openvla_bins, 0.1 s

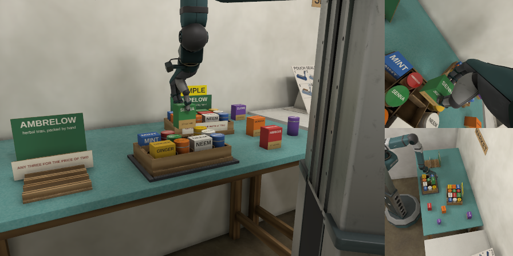R -30 -74 911, 17 93 33, -48 -22 85, 42, tips 15 17 124, 21 74 125, 4 74 125. Base. Camera 322, 0 -97 -25

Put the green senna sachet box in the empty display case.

128 137 130 129 127 127 71 128 128 128 128 128 128 128 128 128 128 128 128
